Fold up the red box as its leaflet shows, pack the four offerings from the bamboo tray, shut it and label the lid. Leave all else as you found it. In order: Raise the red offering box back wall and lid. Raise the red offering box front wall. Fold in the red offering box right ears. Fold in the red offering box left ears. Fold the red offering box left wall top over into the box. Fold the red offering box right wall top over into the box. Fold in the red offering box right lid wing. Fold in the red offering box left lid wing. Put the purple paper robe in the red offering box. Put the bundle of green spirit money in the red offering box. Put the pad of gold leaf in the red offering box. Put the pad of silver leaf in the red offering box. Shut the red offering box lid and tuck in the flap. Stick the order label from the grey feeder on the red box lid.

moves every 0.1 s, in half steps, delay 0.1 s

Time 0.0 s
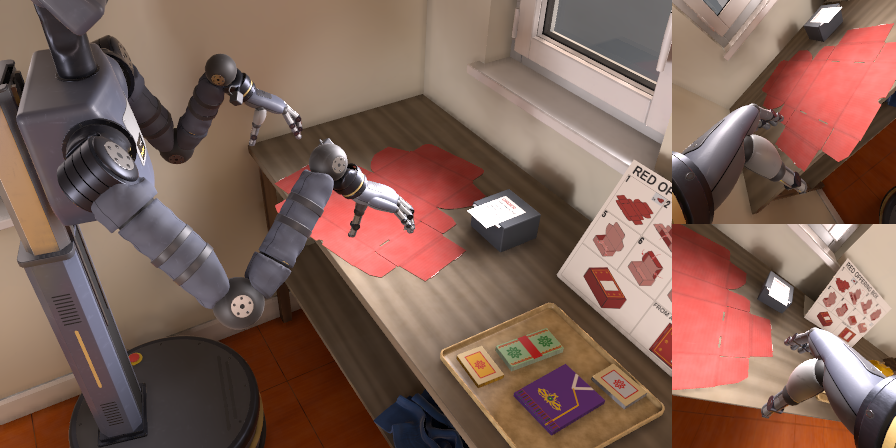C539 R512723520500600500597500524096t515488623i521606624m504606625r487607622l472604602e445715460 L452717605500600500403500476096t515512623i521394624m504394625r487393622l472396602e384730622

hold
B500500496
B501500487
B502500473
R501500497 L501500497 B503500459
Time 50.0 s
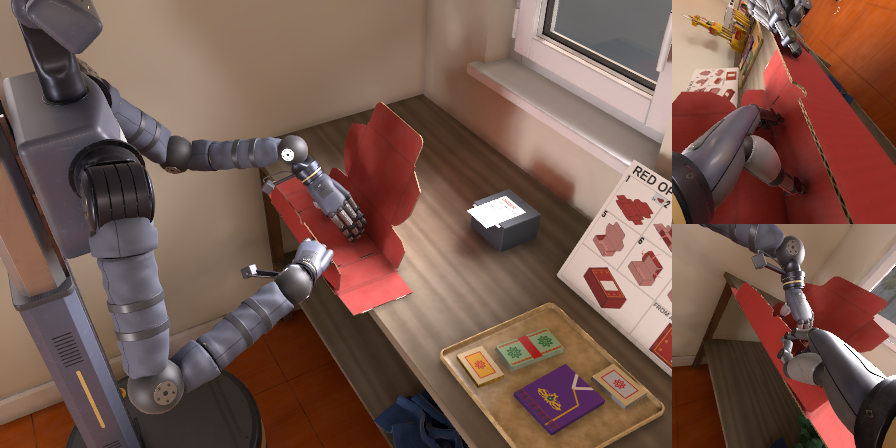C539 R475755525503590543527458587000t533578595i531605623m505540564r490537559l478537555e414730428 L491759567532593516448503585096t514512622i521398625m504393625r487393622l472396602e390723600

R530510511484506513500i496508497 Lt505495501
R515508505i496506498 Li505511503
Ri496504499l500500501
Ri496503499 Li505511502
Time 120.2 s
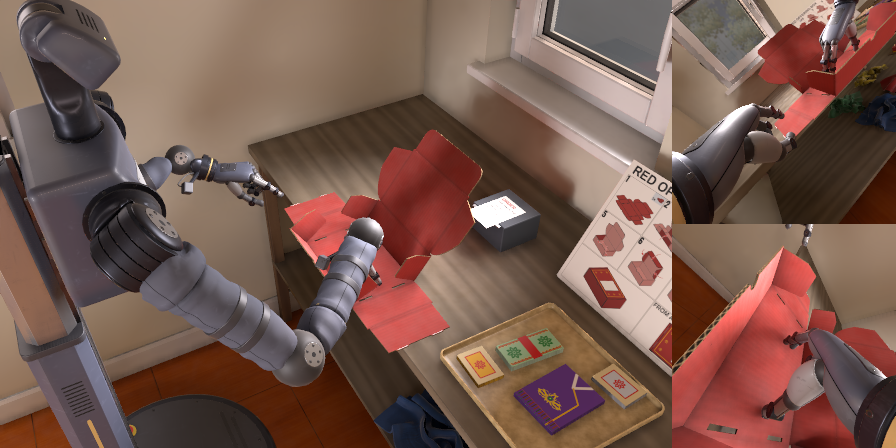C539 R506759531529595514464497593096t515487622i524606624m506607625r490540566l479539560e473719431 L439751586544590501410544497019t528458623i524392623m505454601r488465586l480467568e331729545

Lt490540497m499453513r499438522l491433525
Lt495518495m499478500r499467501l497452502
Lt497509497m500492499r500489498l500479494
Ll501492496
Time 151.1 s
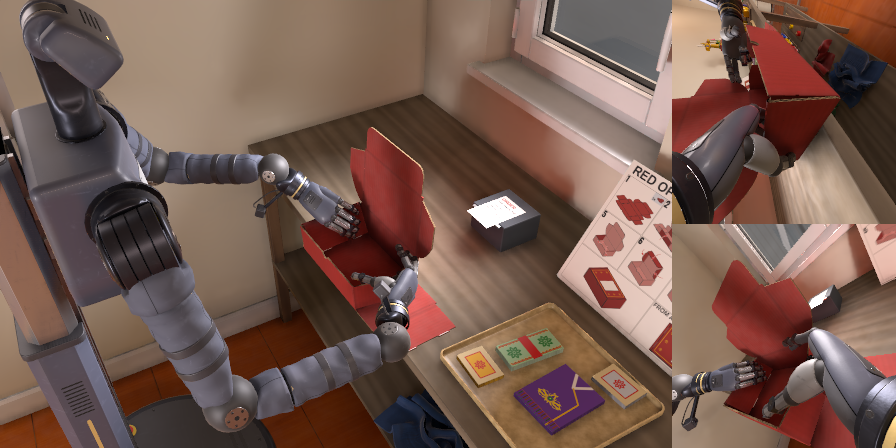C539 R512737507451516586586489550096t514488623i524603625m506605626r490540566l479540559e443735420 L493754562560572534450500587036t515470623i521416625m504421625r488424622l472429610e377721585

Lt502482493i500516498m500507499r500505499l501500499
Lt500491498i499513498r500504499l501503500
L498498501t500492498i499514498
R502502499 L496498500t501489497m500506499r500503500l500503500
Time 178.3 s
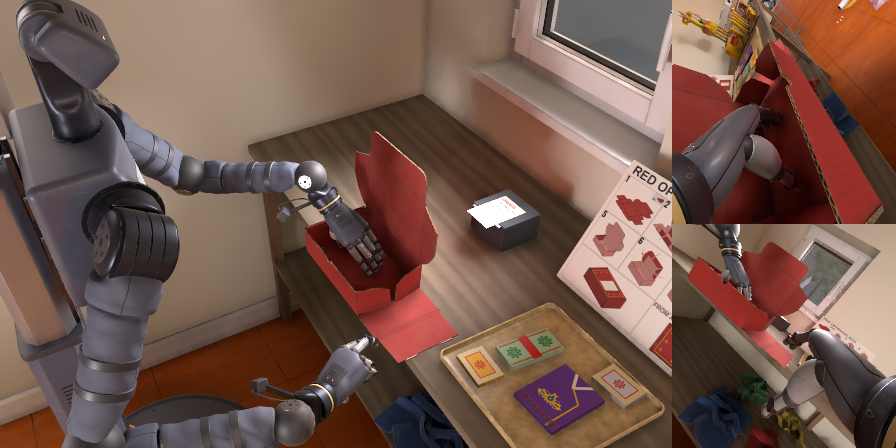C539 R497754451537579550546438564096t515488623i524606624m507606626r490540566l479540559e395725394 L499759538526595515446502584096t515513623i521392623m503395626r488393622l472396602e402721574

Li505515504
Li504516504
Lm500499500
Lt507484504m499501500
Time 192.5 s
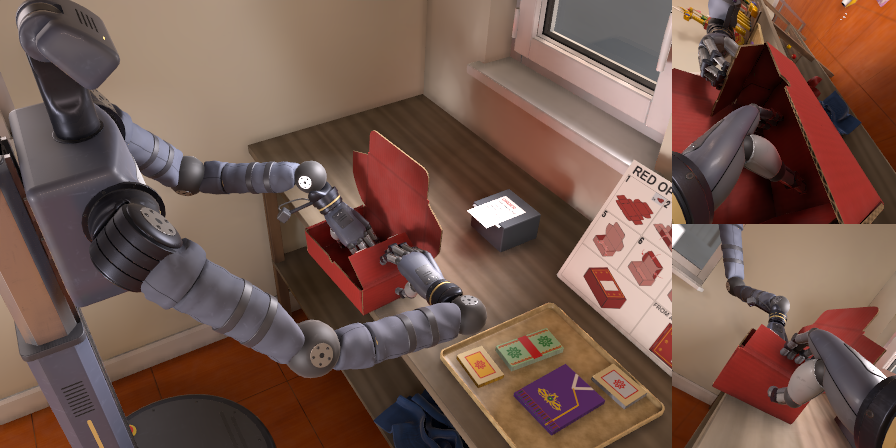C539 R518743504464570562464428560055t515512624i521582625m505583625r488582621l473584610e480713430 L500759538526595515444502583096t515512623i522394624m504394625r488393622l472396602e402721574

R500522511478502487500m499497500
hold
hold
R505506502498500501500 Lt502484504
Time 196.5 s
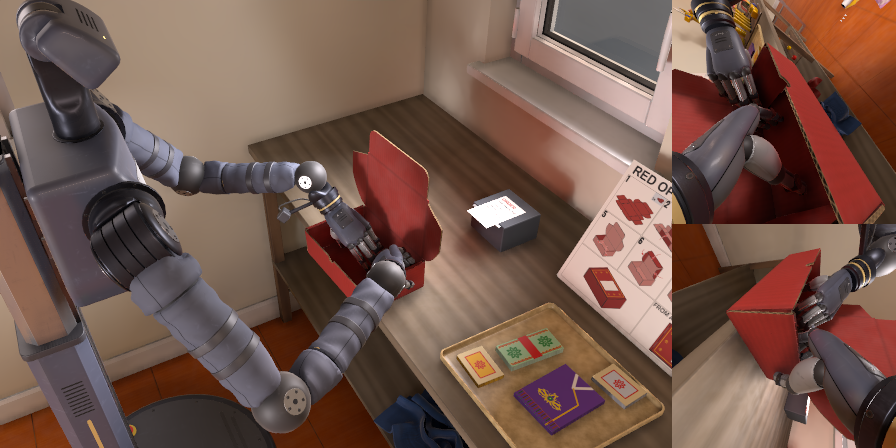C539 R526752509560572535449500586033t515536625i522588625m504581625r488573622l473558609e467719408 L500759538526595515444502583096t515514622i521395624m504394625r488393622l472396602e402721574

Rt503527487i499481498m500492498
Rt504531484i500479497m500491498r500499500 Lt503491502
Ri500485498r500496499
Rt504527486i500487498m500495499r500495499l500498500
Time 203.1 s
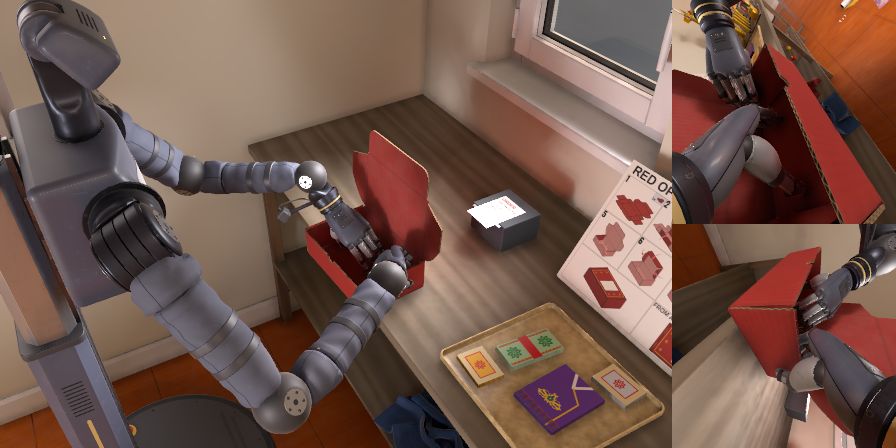C539 R527752508561572535450501586016t516543623i521576625m504572623r488572621l472574609e467718408 L500759538526595515445502583096t515514621i521394624m504394625r488393622l472396602e402721574

hold
Rr500498499 Li509515503
Rr500503500l500499500
hold
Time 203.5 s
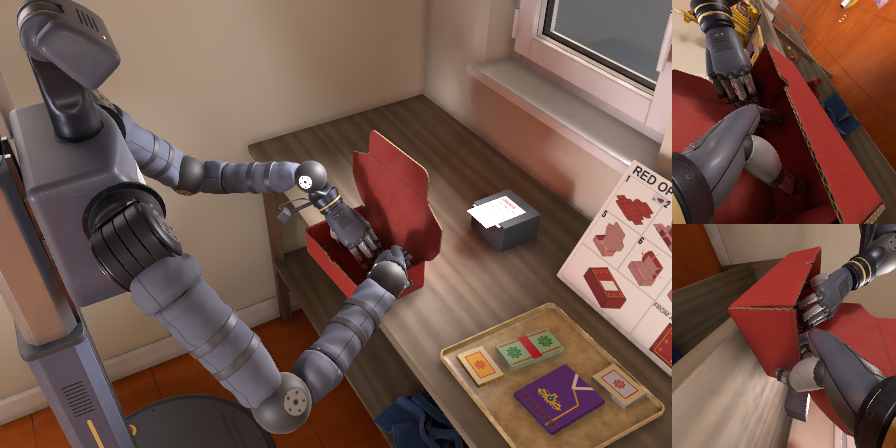C539 R527752508561572535450501586016t516543623i521576625m504572623r488570621l472575609e467718408 L500759538526595515445502583096t515514621i521395624m504394625r488393622l472396602e402721574

Rr500501500
Rr500497500l500501500 Li508516504
hold
hold
Rt502524488r500503500l500499500 Li509515503
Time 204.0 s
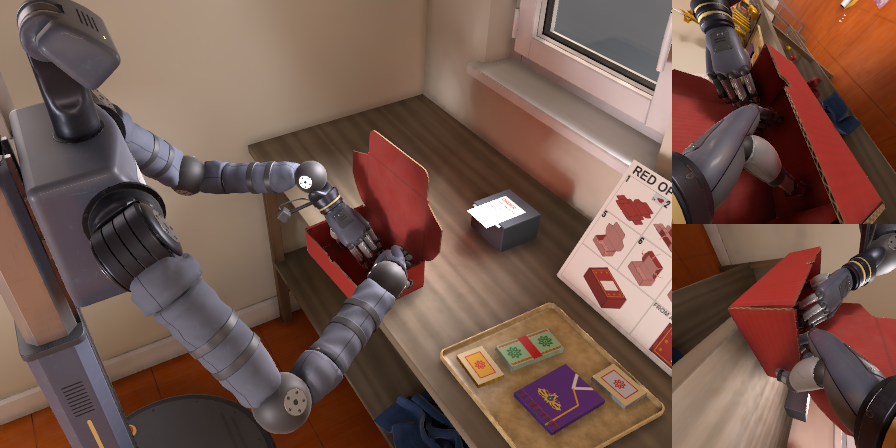C539 R527752508561572535450501586016t516543623i521576625m504572623r488570621l472575609e467718408 L500759538526595515445502583096t515514621i521394624m504394625r488393622l472396602e402721574

hold
hold
R496500510t502524489r500498500l500501500 Li508516504
R493498514501500502500t502523489r500496500
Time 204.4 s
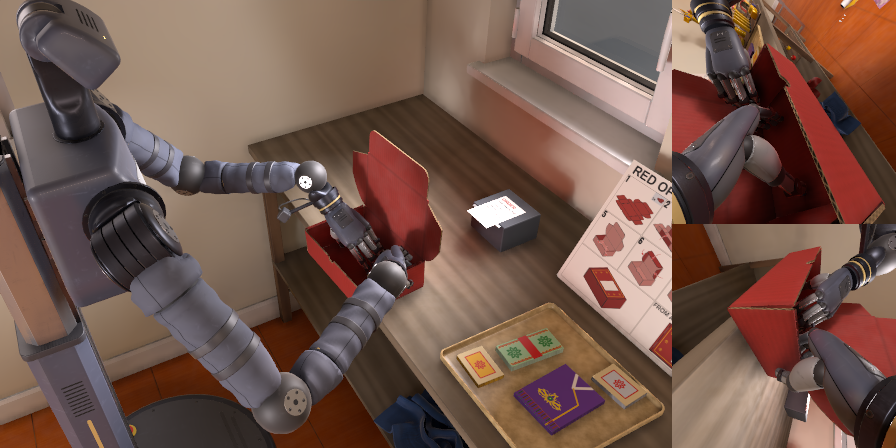C539 R527752508561572535450501586016t516543623i521575625m504572623r488573621l472574609e467718408 L500759538526595515445502583096t515514621i521394624m504394625r488393622l472396602e402721574

R493496514i500487497m500494498
R492496512i500489498r500502500 Li509515503
R494494511m500497499l501499500
R494494511i499491498
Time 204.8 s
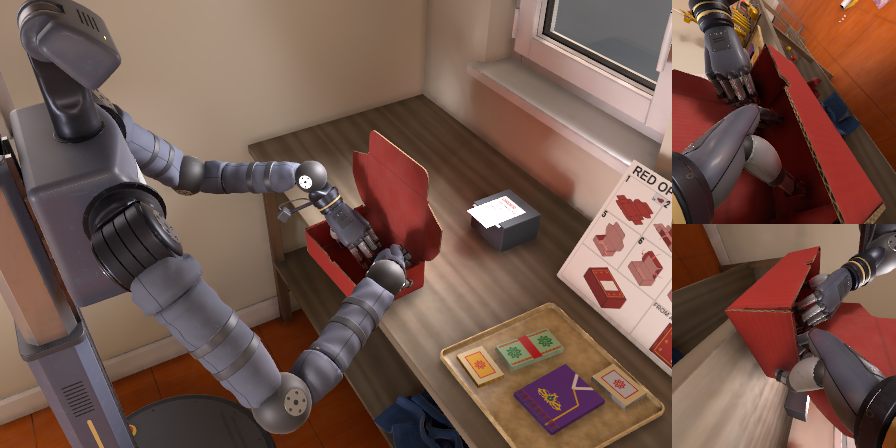C539 R526752509561572534450501587015t516541624i522573625m504570623r488571621l472575609e467719408 L500759538526595515445502584096t515514621i521395624m504394625r488393622l472396602e402721574

R494492511r500499500 Li508516504
R494490511t500525488r500497500 Li508515504
hold
R496488512r500501500
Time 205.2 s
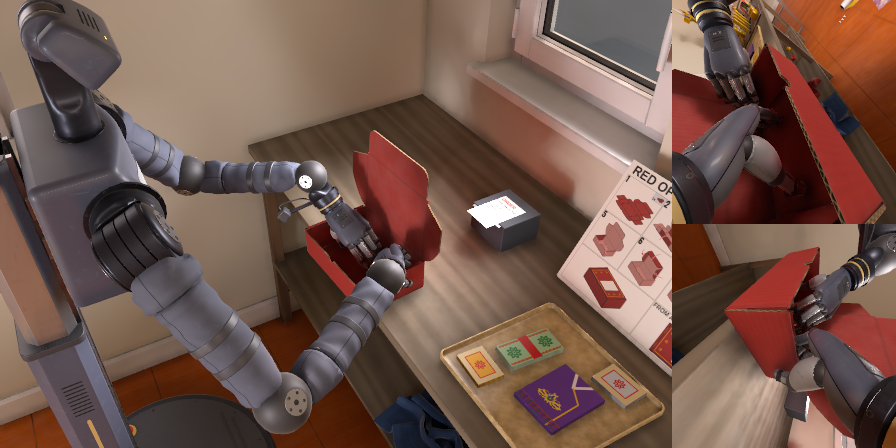C539 R526751509560572534450501587015t517541624i521573624m504570623r488570621l473574609e467718408 L500759538526595515445502584096t515514621i521395624m504394625r488393622l472396602e402721574

Rr500503500
hold
Rr500501500
Rt499525488r500497500
hold
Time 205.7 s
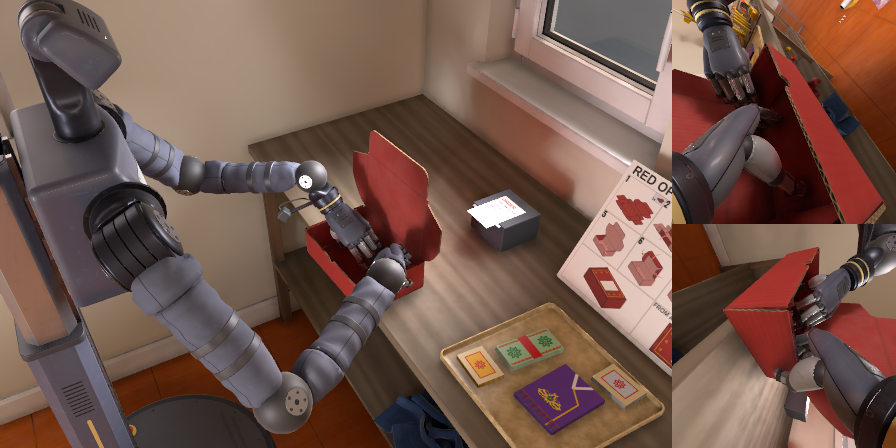C539 R526751509560572534450501587015t517541624i521573624m504570623r488573621l473574609e468718408 L500759538526595515445502584096t515514621i521395624m504394625r488393622l472396602e402721574

Rr500498500
Rt498525488r500503500
hold
hold
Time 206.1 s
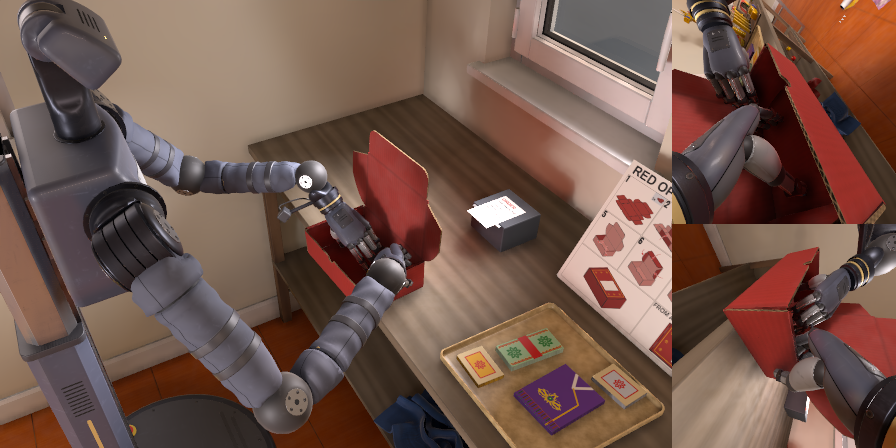C539 R526751509560572534450501587015t517541624i521573624m504570623r488571621l473574609e468718408 L500759538526595515445502584096t515514621i521395624m504394625r488393622l472396602e402721574

Ri500492498r500497500 Li507515503
hold
hold
Rr500503500
hold
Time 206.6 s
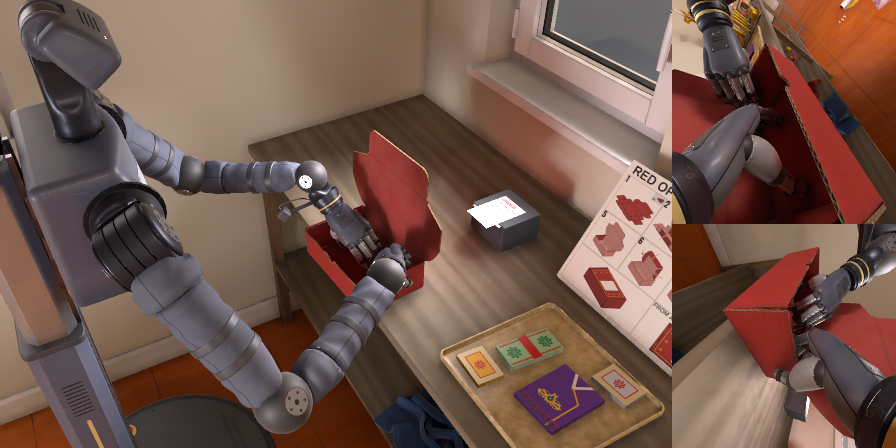C539 R526751509560572534450501587015t517541624i521573624m504570623r488570621l473574609e468718408 L500759538526595515445502584096t515515621i521395624m504394625r488393622l472396602e402721574

Rt497525488 Li507515504
Rr500498500
Rr500496499
hold
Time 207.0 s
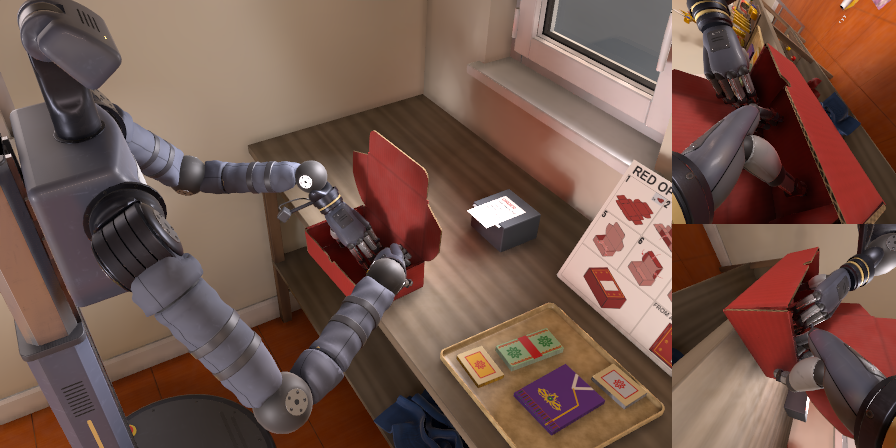C539 R526751509560572534450501587015t517541624i521573624m504570623r488573621l473574609e468718408 L500759538526595515445502584096t515514621i521395624m504394625r488393622l472396602e402721574

Rr500501500
hold
hold
Rt497525488r500499500 Li507514503
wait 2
Rr500501500
hold
Rt496525488
R494492513t497517493i500495499m500499500
R494500513t499504499i500499500r500499500
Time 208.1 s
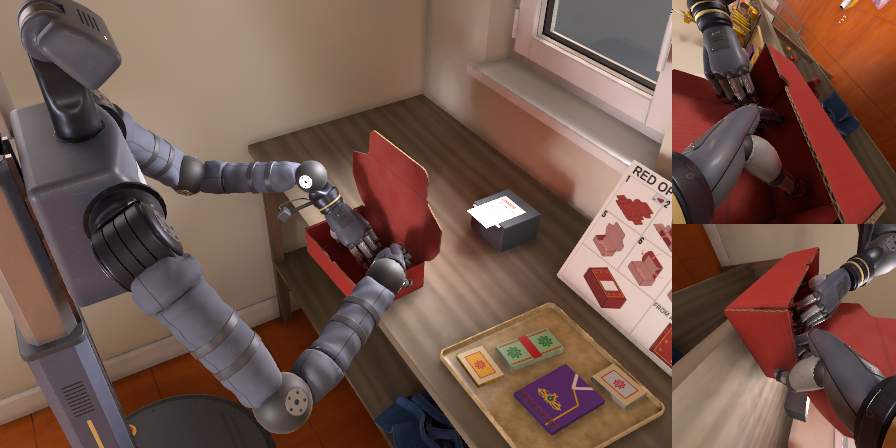C539 R526751509560572534450501587015t517541624i521573624m504570623r488572621l473574609e468718408 L500759538526595515445502584096t515514621i521395624m504394625r488393622l472396602e402721574

R493508514503500501500t500499500i500501500m500501500r500501500l500501500
R493512514t500499499i500503500m500503500r500502500l500503500
R494516513t500500499i500504500m500505500r500504500l500504500
R498520512i500503500m500502500r500501500l500502500
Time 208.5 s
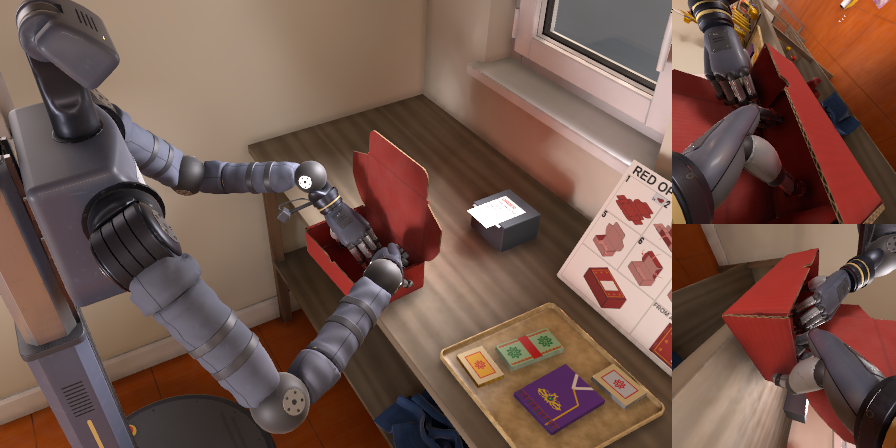C539 R525752510561572535450500587025t515533626i521575624m504571623r488573621l473576609e467719409 L500759538526595515445502584096t515514621i521394624m504394625r488393622l472396602e402721574

R499520509i500502500m500498500r500498500l500498500
R499514509t503507498m500495500r500495500l500495500
Rt503508498m500494500
Rt504510497m500495499
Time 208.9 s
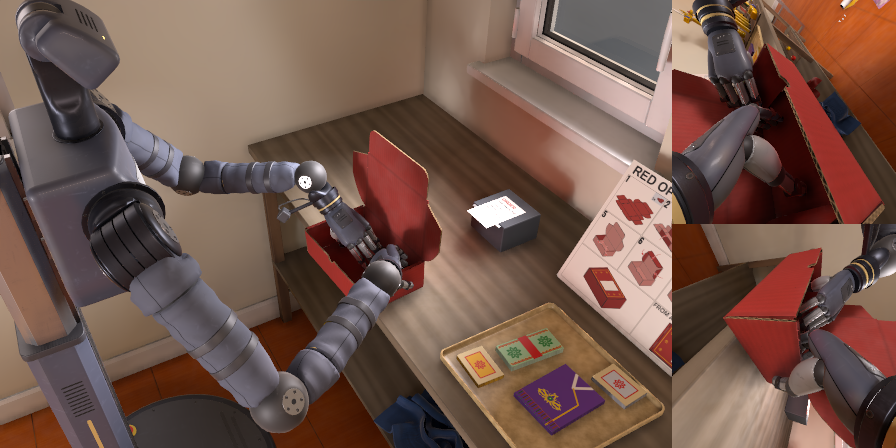C539 R525753511561571535450500587030t514530626i521578624m504570623r488571621l473574609e466720409 L500759538526595515445502584096t515514621i521394624m504394625r488393622l472396602e402721574

Rt502507498i500500501m500503502
Rt501504499i500496501m500504502r500496501l500495500
Rt501503499
Rt501505498i500499500m500500501r500501500l500501500
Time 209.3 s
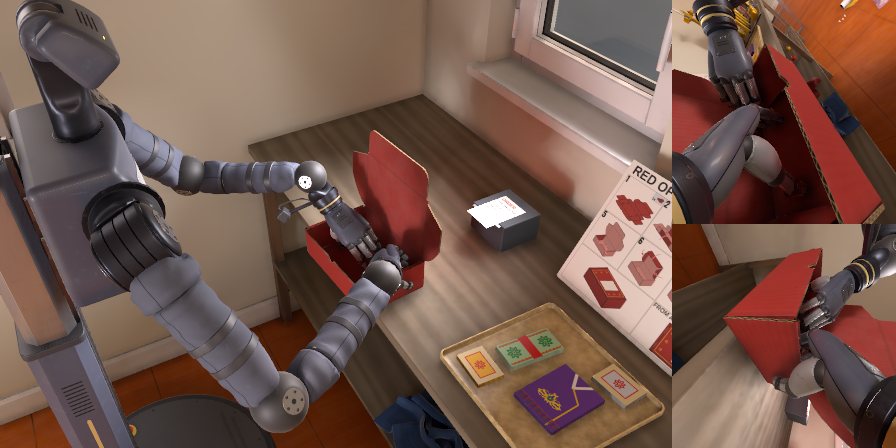C539 R525753511561572535450500587031t514529625i521577625m504572625r488568622l473570609e466720410 L500759538526595515445502584096t515514621i521394624m504394625r488393622l472396602e402721574

R501508504t503520494i500494499m500496499
Rt505532488i499488498m500492498
Rt506537484i499483497m500491497r500502500
R499506507
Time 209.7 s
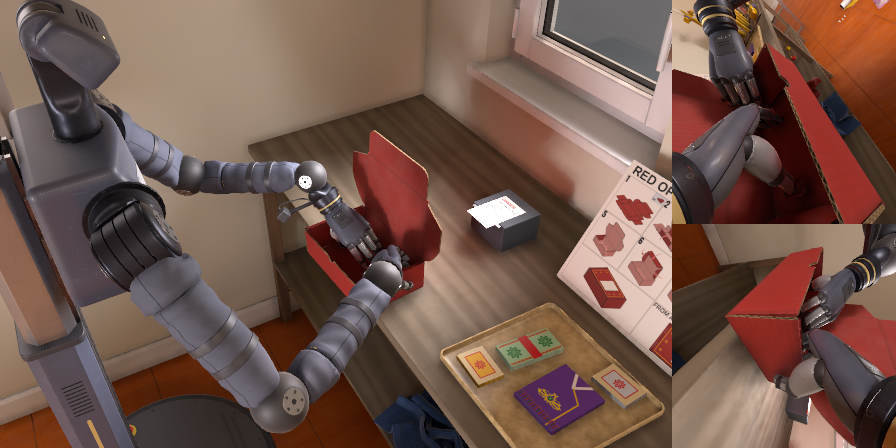C539 R525754510561572534451501587020t514534624i521571625m504568624r488570621l473572609e466720409 L500759538526595515445502584096t515514621i521395624m504394625r488393622l472396602e402721574

R497506508t505533485i500488497m500494498r500498500l500498500
Rt505532485r500498500
R497508508
R499508507
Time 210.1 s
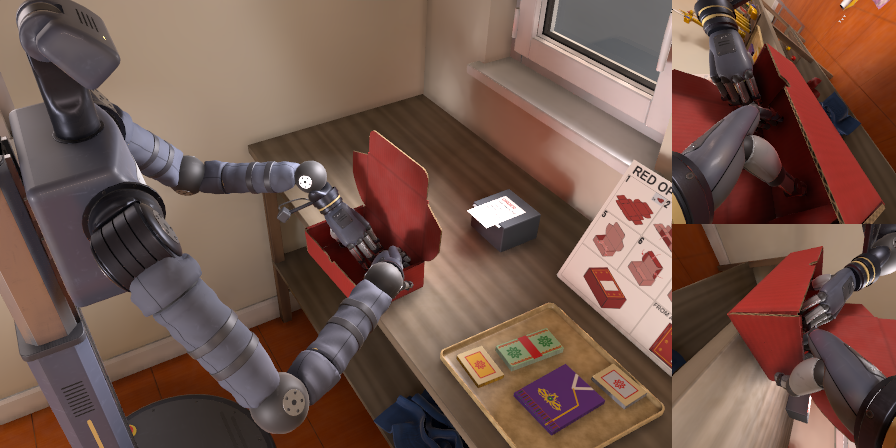C539 R526754510561572534451500587017t514537624i521570625m504567624r488568621l473571609e467719409 L500759538526595515445502584096t515514621i521395624m504394625r488393622l472396602e402721574

R498508505m501493498
hold
R498508505i500487497
hold
R498508505
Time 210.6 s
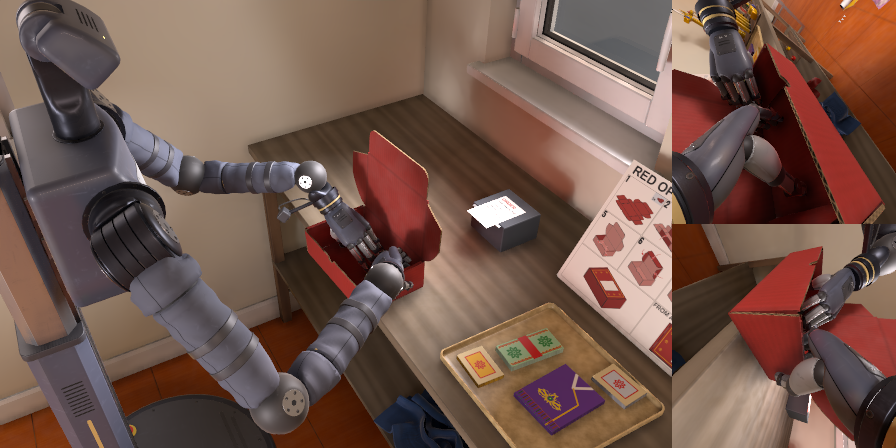C539 R526754509561571535451500587017t514537623i521570625m504567624r488568621l473570609e467719409 L500759538526595515445502584096t515514621i521395624m504394625r488393622l472396602e402721574

hold
hold
hold
hold
Rt506529486
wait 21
R498506505507500506500
R500506504515500511500
R500504504520498513500
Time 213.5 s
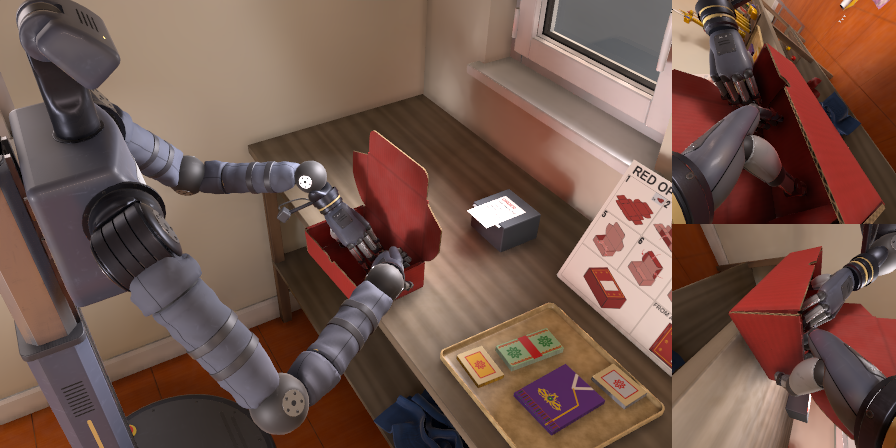C539 R526754509560571536451498587016t514538623i521570625m504567624r488568621l473570609e466719408 L500759538526595515445502584096t515514621i521395624m504394625r488393622l472396602e402721574

R500502504520498513500t506528487m500492497
R498502505520498513500t506527487
R498500505522500513500
R499498507520500512500
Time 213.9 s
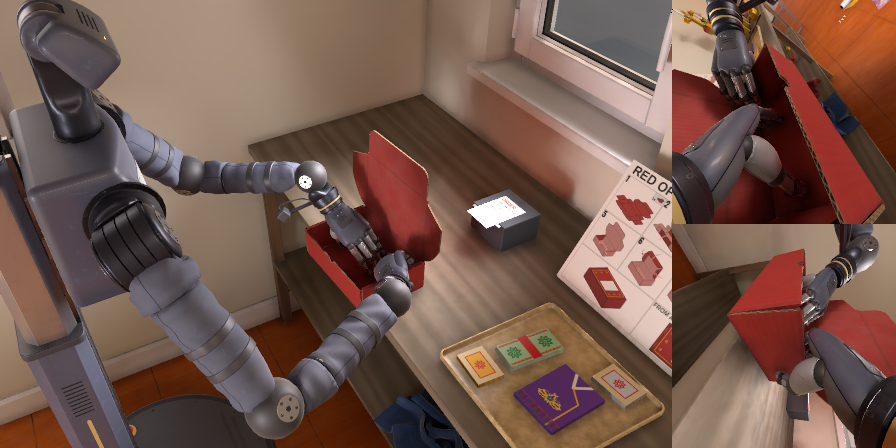C539 R526754509554571546451481585013t513539623i521568624m505567624r488568621l473570609e464721407 L500759538526595515445502584096t515514621i521395624m504394625r488393622l472396602e402721574

R499498507517498510500t507526488r500495499
R497498508512498508500m500491496
Rt508526488i499492497
hold
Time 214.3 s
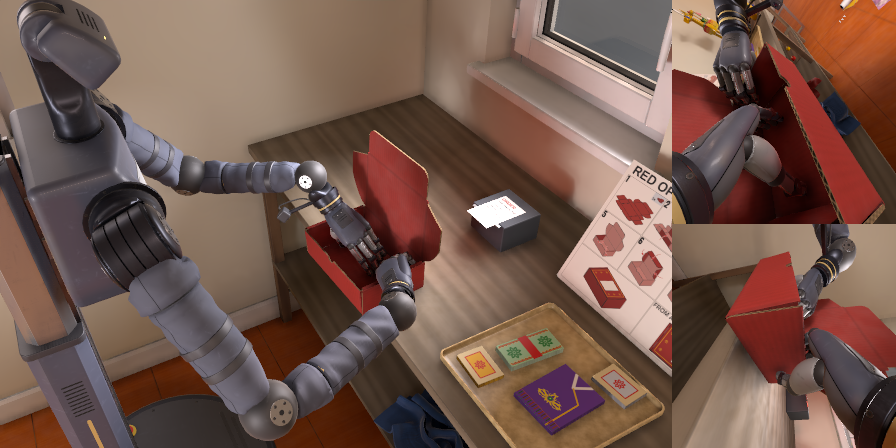C539 R526754509549568554453469583012t513539623i521565624m505567624r487569622l473571609e462723408 L500759538526595515445502584096t515514621i521395624m504394625r488393622l472396602e402721574

Ri500494498
R497498508
hold
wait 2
Rt508526488
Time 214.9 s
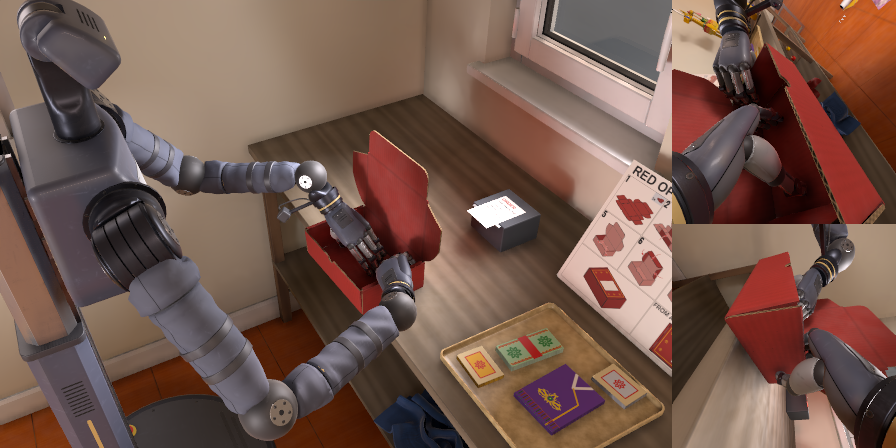C539 R526754509549568554453469583012t513539623i521565624m505566624r487568622l473571609e462723408 L500759538526595515445502584096t515514621i521395624m504394625r488393622l472396602e402721574

hold
Rt509526488
hold
hold
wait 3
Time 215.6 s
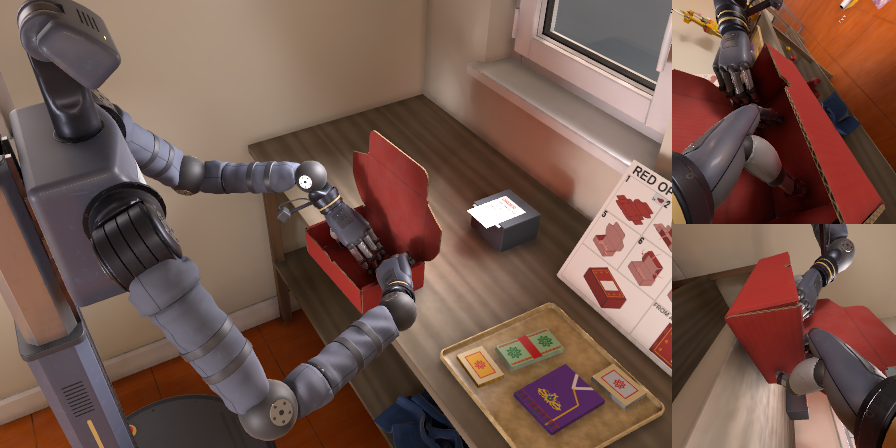C539 R526753509549568554453469583012t514539623i521565624m505566624r487568622l473571609e462723408 L500759538526595515445502584096t515514621i521395624m504394625r488393622l472396602e402721574

hold
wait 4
Rt509526488
hold
hold
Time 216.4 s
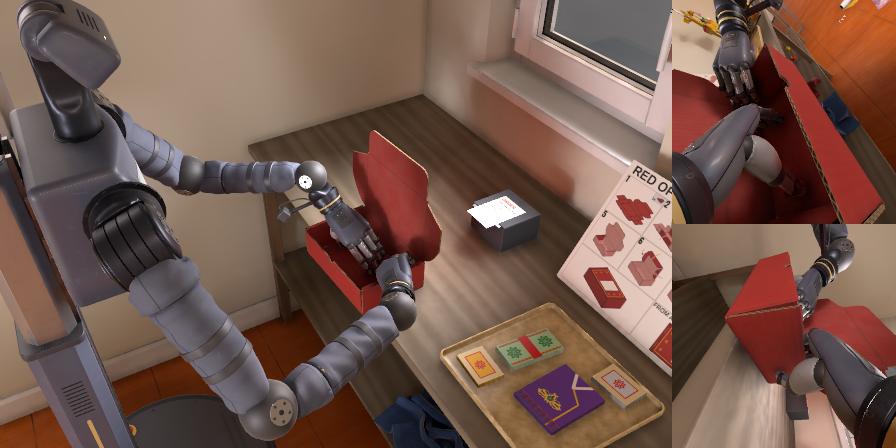C539 R526753509549568554453469582012t514539623i521565624m505566624r487568622l473571609e462723408 L500759538526595515445502584096t515514621i521395624m504394625r488393622l472396602e402721574

Rm499493497r501495498
hold
hold
Rr500494498
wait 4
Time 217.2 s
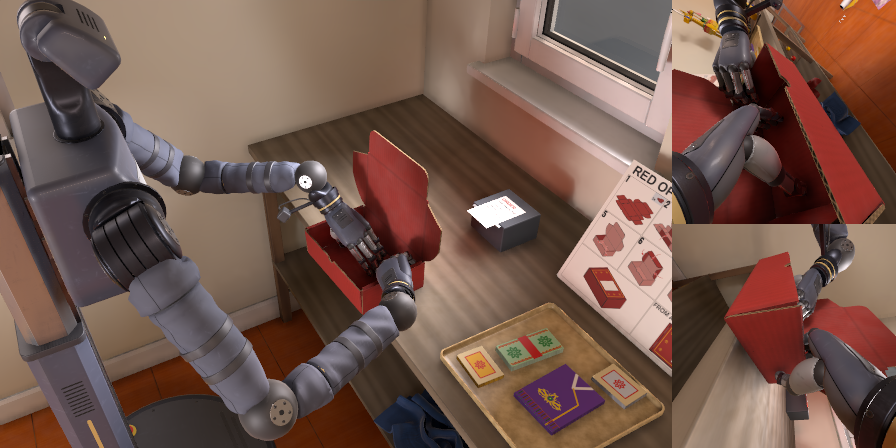C539 R526753509549568554453469582011t514539623i521564624m503566624r488568621l473571609e462723408 L500759538526595515445502584096t515514621i521395624m504394625r488393622l472396602e402721574

hold
Rt509525488
hold
hold
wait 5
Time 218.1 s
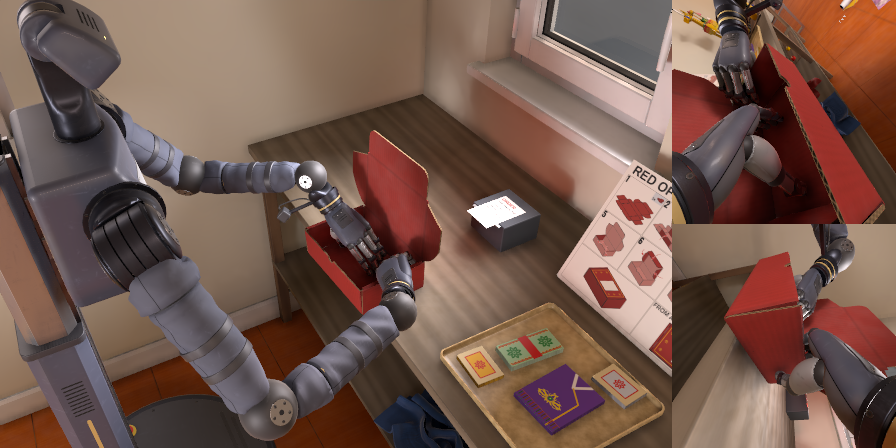C539 R526753509549568554453469582011t514539623i521564623m503566624r488568621l473571609e462723408 L500759538526595515445502584096t515514621i521395624m504394625r488393622l472396602e402721574

hold
hold
Ri499496499
hold
Rt509525489
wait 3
Rr500494497
Rt509525488
hold
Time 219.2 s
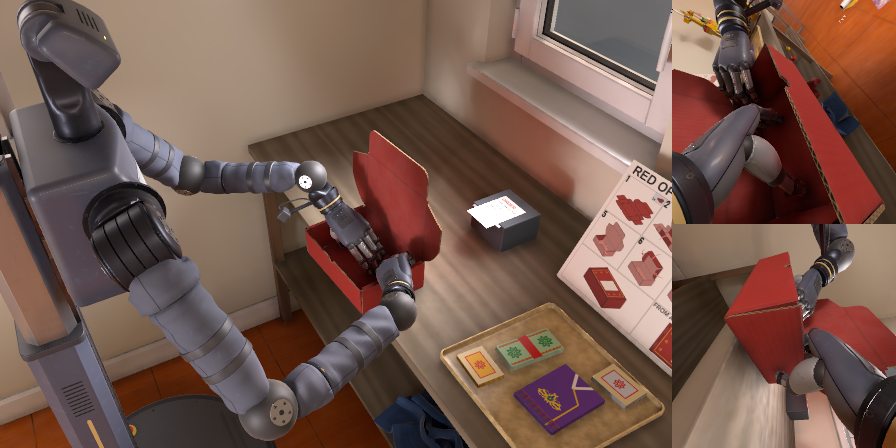C539 R526753509549568554453469582011t514539623i521564624m503566624r488568621l473571609e462723408 L500759538526595515445502584096t515514621i521395624m504394625r488393622l472396602e402721574

hold
Rr500495498
hold
Rm501493497
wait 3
Rt508525489
hold
R497498508497500499500
R496496510491500493500
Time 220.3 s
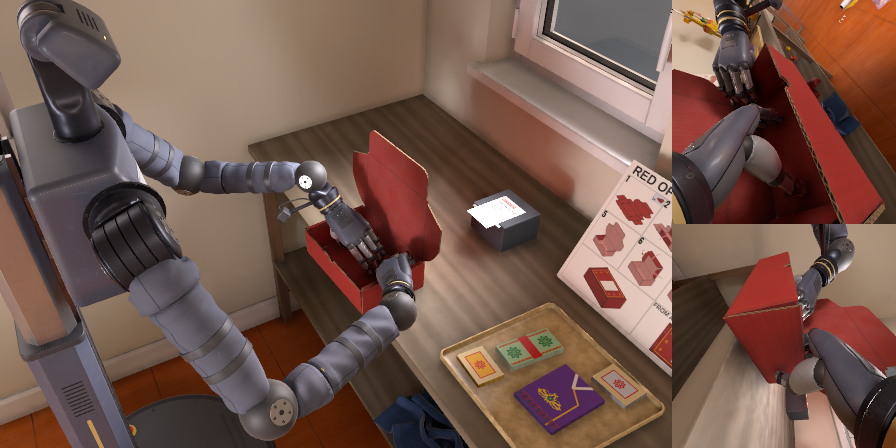C539 R526753509549568554453469583011t514539623i521564624m504565624r488568620l473571609e462723408 L500759538526595515445502584096t515514621i521395624m504394625r488393622l472396602e402721574

R496492510486500491500t508528488i500493498m500490497l500498500
R496490510484500491500l500497500
R494490511482498492500l500497500
R494490511484498491500t505530486i500493497m500491496l500497500
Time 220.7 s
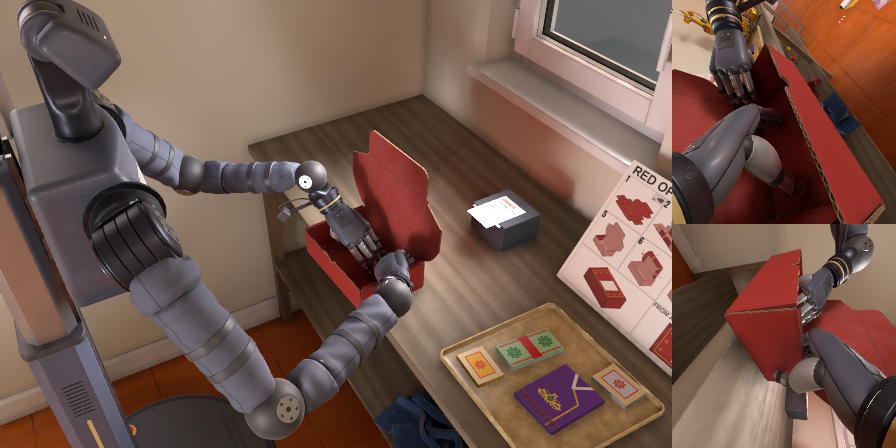C539 R526753509555571545451483586009t517539624i521563623m504563624r488565619l473568609e464720407 L500759538526595515445502584096t515514621i521395624m504394625r488393622l472396602e402721574

R494490511489500494500i500492498l500497500
R496490510m500491497
Rt503530486r500499500
Rm500491496r500501502
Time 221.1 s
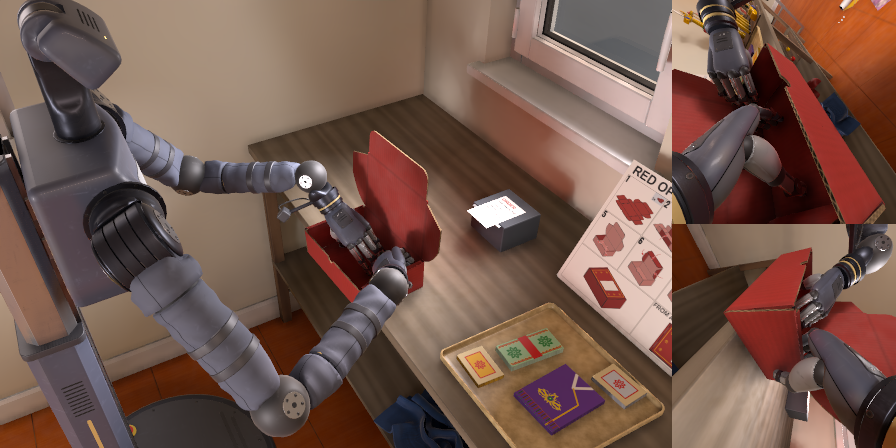C539 R526752509558572539451492587007t518539624i521561623m504562623r488563619l473565609e467718407 L500759538526595514446502584096t515514621i521395624m504394625r488393622l472396602e402721574

hold
Rt502530485r500500501
Rt502532485i499493497m501490496r500498500l500498500
hold
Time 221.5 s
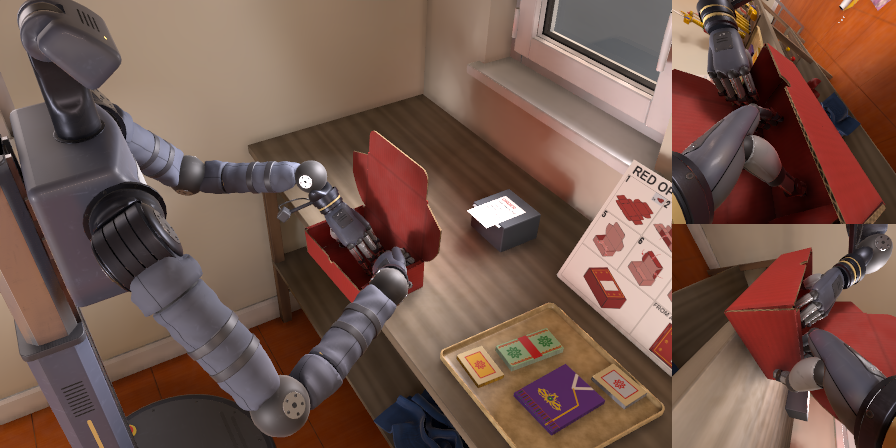C539 R526752509558572539451492587005t517540624i521560623m503561623r488564621l473565609e467718407 L500759538526595514446502584096t515514621i521395624m504394625r488393622l472396602e402721574

Rt502531485r500498500
Rt501532484i500494498r500498500
Rm500491496r500497499
hold
Rr500497499
Rt500531484
Ri500495498
hold
hold
Rr501497499
Rt499532484
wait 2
R496498512497498497500t498529486i499496499m501492497
R496506512491500493500t498528487i499497499
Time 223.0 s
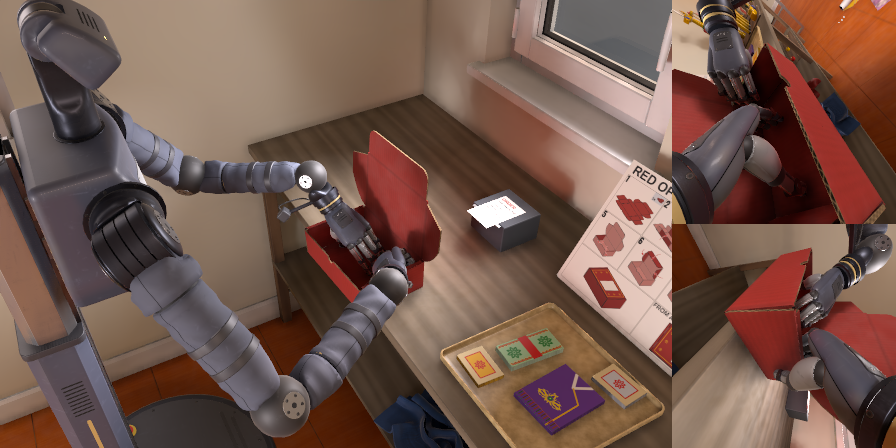C539 R526752508557572539451492587004t517540625i521559623m503560623r488562621l473563609e467718407 L500759538526595514446502584096t515514621i521395624m504394625r488393622l472396602e402721574

R494516513489500494500t498527488m501493497
R496524512i500497499
R496530512t499525488
R496534512r500499500
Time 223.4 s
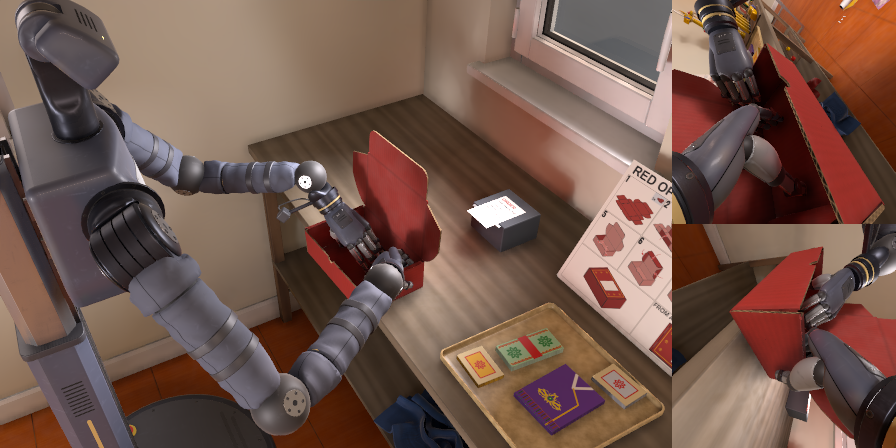C539 R526754508561571534451500587004t513541625i520560623m504560623r488561620l473563609e467718408 L500759538527595515445502584096t515514621i521395624m504394625r488393622l472396602e402721574

R499536513t507529486i500494498m500496499 L491548504
R501538514
R500538515t510529487i500495498
R500540515
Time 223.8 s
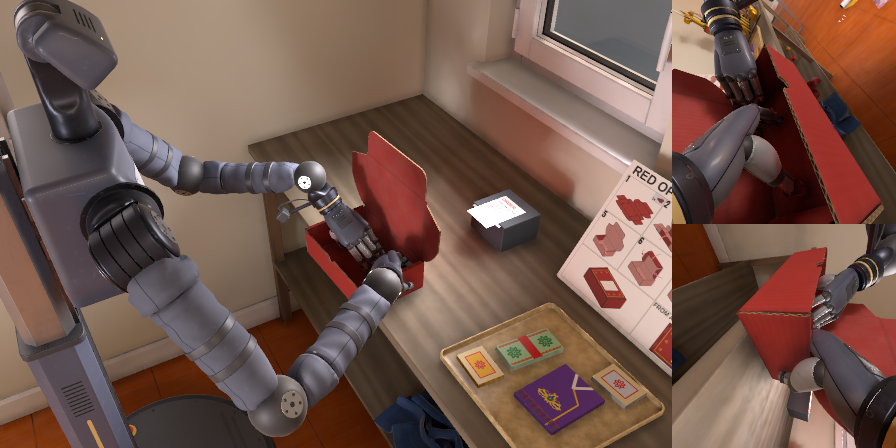C539 R526755508562570535451500587004t509541624i521560623m504560623r488561620l473563609e466719408 L500759538527595515445502584096t514514621i521394624m504394625r488393622l472396602e402721574

R500540515
hold
hold
Rt510528487 Li508515504
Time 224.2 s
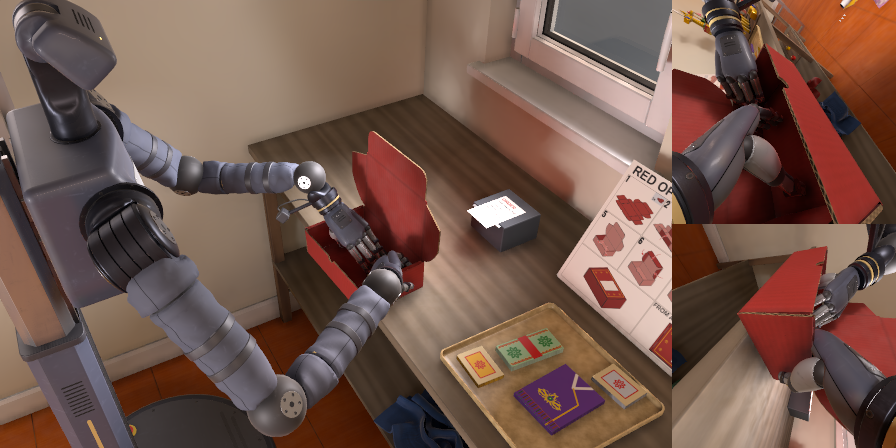C539 R526756508562571535452500587004t508541624i521559623m504560623r488561620l473563609e466719408 L500759538527595515445502584096t514514621i520394624m504394625r488393622l472396602e402721574

hold
hold
R499538513
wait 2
R501538513 L493548503
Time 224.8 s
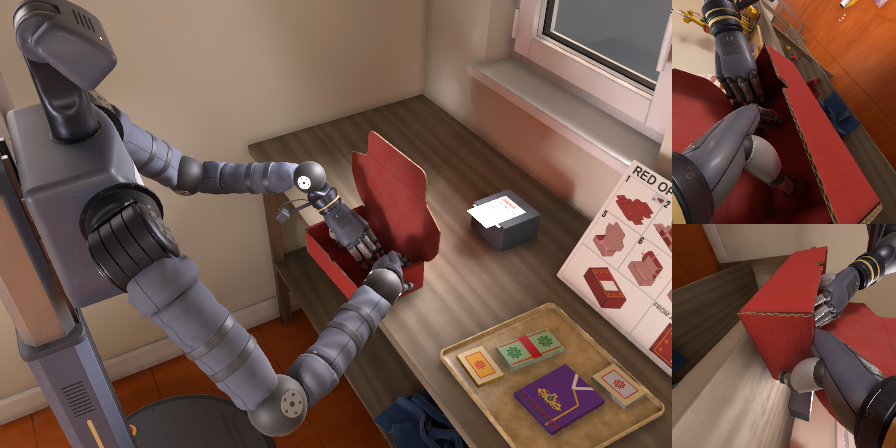C539 R526756508562571534451500587004t508541624i521559622m504560623r488561620l473563609e466719408 L500759538527595515445502583096t514514621i520394624m504394625r488393622l472396602e402721574

Li509515503
hold
hold
Li509516504
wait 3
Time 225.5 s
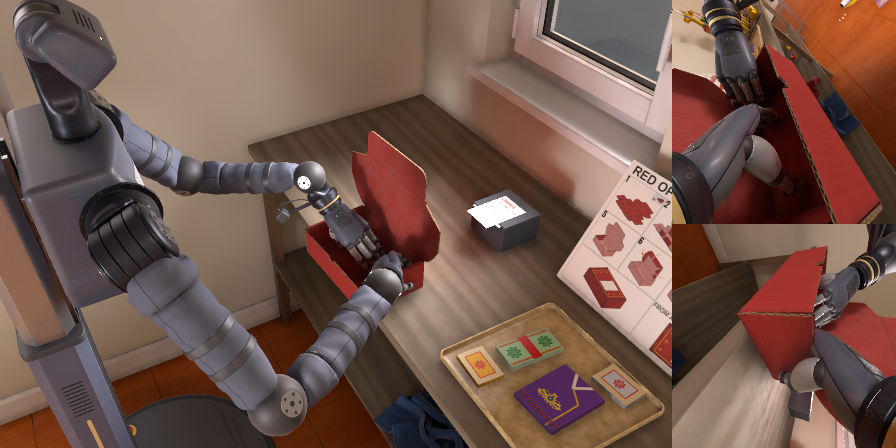C539 R526756508562571534452500587004t508541623i521559623m504560624r488561620l473563609e467719408 L500759538527595515445502583096t514514621i521394624m504394625r488393622l472396602e402721574

hold
hold
hold
hold
hold
Li510516504
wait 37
Li510516503
hold
hold
Li510516504
Li510517504
hold
Li510516504
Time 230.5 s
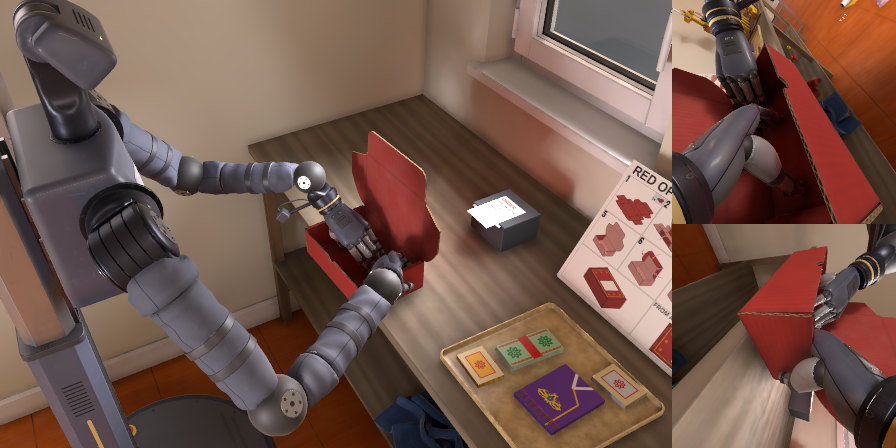C539 R526756508562571534451500587004t508541623i521559623m504560624r488561620l473563609e466719408 L500759538527595515445502583096t514514621i521394624m504394625r488393622l472396602e402721574

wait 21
Li509516503
Rt510529487
R496536510499498503500t510530486i500494499 L493540503
R491532506499502503500t510531486 L494530500i509516504
R487528501496504501500 L494522500504510509500
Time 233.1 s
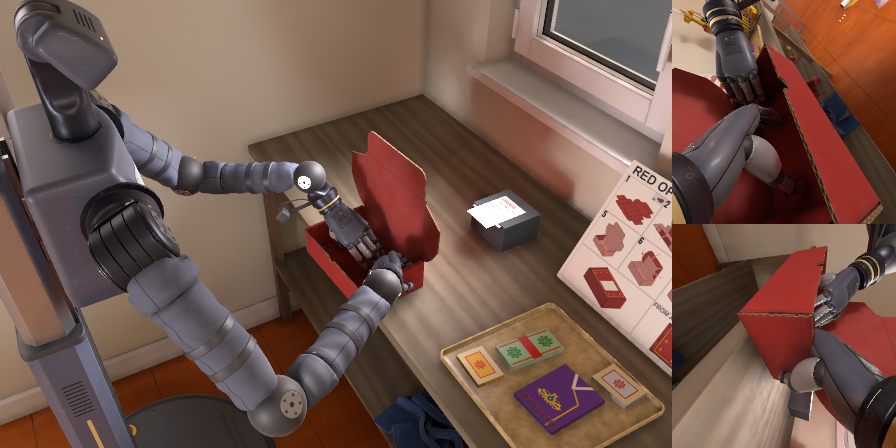C539 R525756508562571534452499588004t508541623i521559623m504560624r488561621l473563609e466719408 L500759538526595515445502583096t514513622i522394624m504394625r488393622l472396602e402721574

R481524497496506501500i499494498 L492518501506516509500i507516504
R481522497m501494498 L490518502505514507500i506513503
Rt511529486l500498500 Lt500500501i505512502
Ri500492497r500497499 Lt497503501i503511502
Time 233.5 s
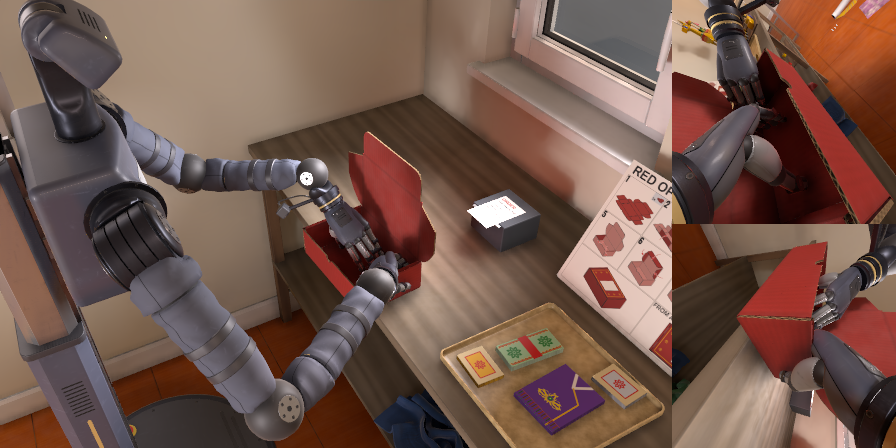C539 R524756508563571532456500590004t507543623i520561624m504562624r488563621l473564609e464720406 L499758537526596512451502587096t519509622i526399626m504394625r488393622l472396602e402720575

Li502510502
Lt497502500i501510502
hold
Li500510502
Li501510502
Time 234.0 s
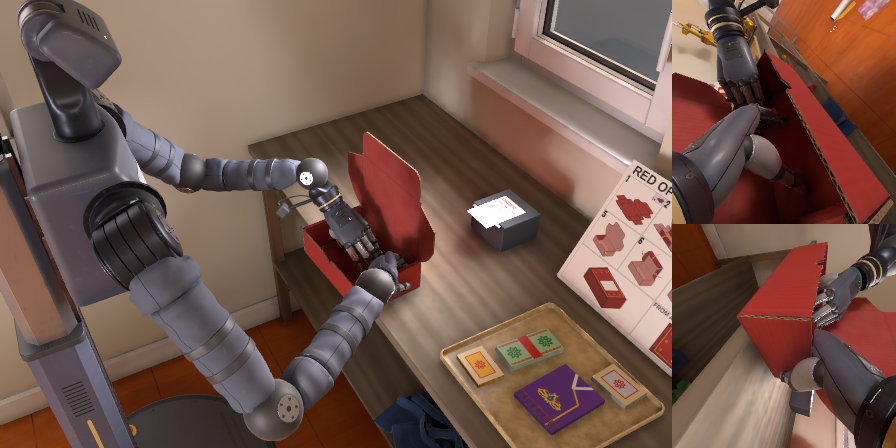C539 R524756508563571532456500590004t507543623i520561624m504562625r488563621l473563610e464720406 L499758537526596512451503587096t515512623i525400626m504394625r488393622l472396602e402720575

B507500500
Li501509502 B520500500
B531500500
Rl500500499 Li496508502 B532500500
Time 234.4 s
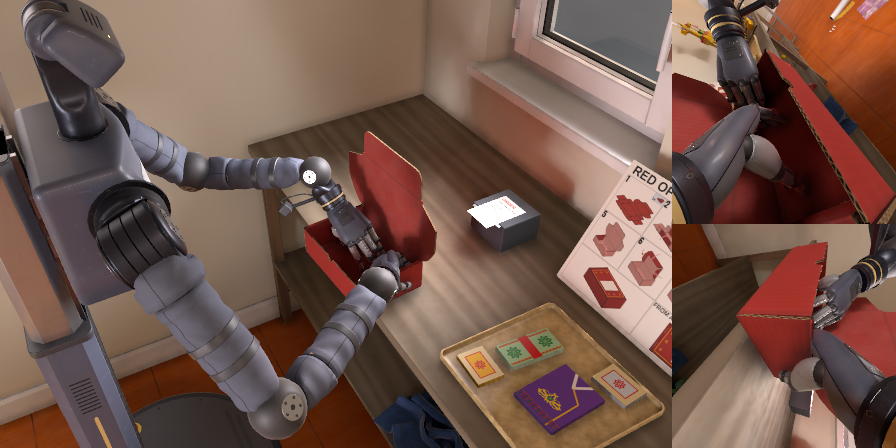C539 R526756509563571532455500589004t508543623i521561623m504562624r488563621l473563610e467720407 L502758538526596512452502588096t515512623i527401626m504394625r488393622l472396602e405720577

Li496508501 B521500500
Li496508501
L497520503
Li498510502
